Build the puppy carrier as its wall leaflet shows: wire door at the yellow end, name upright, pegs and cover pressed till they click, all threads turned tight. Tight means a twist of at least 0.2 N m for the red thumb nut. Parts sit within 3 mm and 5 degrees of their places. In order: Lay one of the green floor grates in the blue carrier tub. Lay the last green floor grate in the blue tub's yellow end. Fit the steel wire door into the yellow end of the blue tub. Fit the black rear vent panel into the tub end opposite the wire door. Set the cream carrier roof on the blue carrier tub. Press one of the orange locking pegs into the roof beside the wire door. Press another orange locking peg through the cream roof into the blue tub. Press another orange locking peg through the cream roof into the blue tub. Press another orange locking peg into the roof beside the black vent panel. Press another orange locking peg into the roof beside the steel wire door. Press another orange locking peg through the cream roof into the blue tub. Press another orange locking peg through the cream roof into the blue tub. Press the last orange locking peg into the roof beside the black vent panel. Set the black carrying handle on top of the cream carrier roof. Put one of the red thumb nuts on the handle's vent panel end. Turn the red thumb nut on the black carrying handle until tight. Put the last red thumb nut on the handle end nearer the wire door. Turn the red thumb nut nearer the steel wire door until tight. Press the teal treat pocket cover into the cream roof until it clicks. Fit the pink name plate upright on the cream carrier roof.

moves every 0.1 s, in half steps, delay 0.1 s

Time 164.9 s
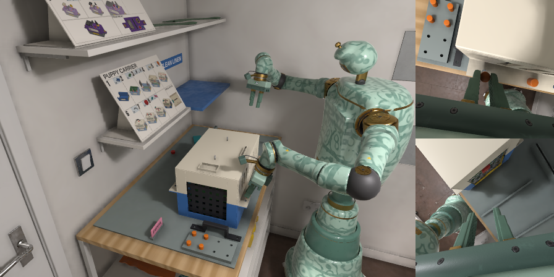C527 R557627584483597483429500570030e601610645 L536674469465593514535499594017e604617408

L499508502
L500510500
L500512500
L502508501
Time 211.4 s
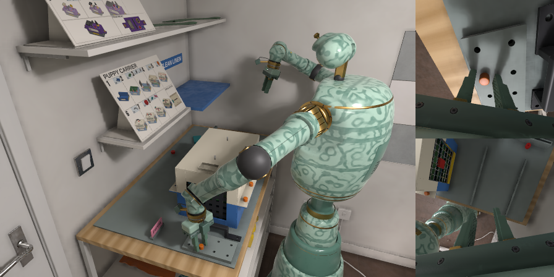C527 R575618616476597496484500599030e650597638 L492707437508599491572500569030e530602412

hold
hold
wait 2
L502480499
L500456500500498500500
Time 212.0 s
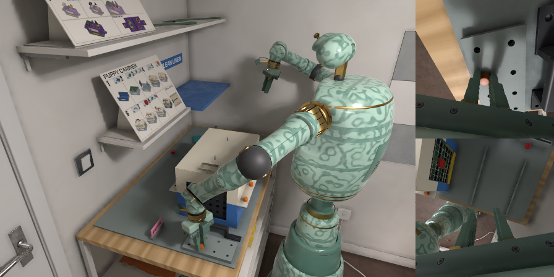C527 R575618616476597496484500599030e650597638 L492707437508599491572500569017e531601411

L486442511500496500500
L470436523502492499500
L448430537502488499500
L427426550504486499500
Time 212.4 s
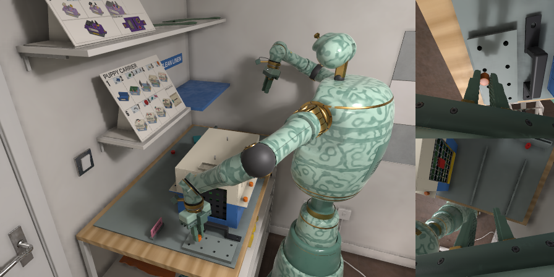C527 R575618615476597496484500599030e650597638 L487694440509599492569499572017e532599411

L421424556504486499500
L420420560504486499500
L424422561504484499500e456512550
L427426566506484502500e451504561
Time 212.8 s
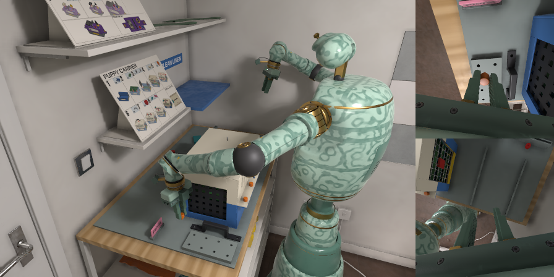C527 R575618616476597496484500599030e650597638 L472679451510599496562497578017e526602417

L433432580503484503500
L445444594501484504500
L464460608498476506500
L481472615496470505500
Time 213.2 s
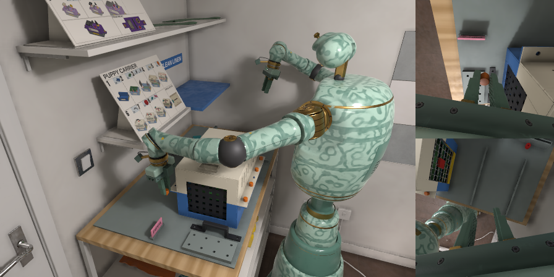C527 R575618616476597496484500599030e650597638 L457663471509600500550495586017e513603436

L504482607495474503500
L524488590494484498500
L525492566495492494500
L517496540496496493500
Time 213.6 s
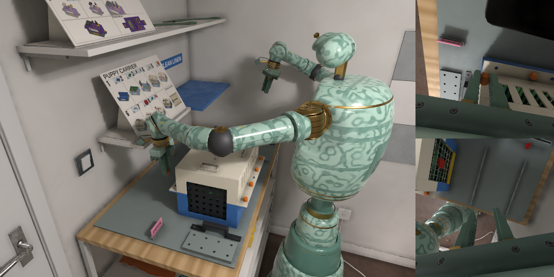C527 R575618616476597496484500599030e650597638 L459659493509600497536500593017e509603448

L509498519
hold
hold
hold
